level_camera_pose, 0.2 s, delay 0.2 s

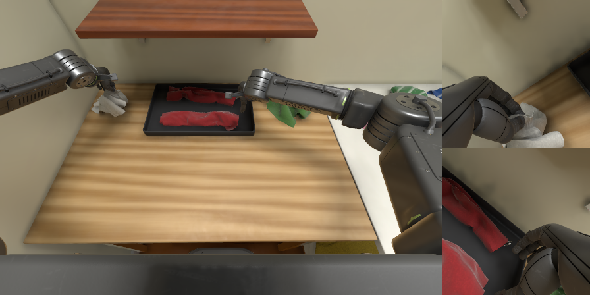R 75 490 507, -8 99 10, 0 -10 100, 54, tips 12 6 105, 18 73 105, 3 72 105, -11 73 102, -24 75 92. L -383 449 528, -4 99 13, 24 13 -96, 0, tips 14 -40 101, 17 -48 105, 4 -47 104, -10 -44 102, -23 -45 92. Base. Head 0 57. Camera 1436, 0 84 54, 100 0 0
R519622377492599510500490600054t500500500i500500500m500500500r500500500l500500500 L404612382496599513524513404000t500500500i500500500m500500500r500500500l500500500 B500500500 E500500

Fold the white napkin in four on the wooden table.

R519623377492599510500490600055 L404613382t502482490i500516493m500506497 B472500500
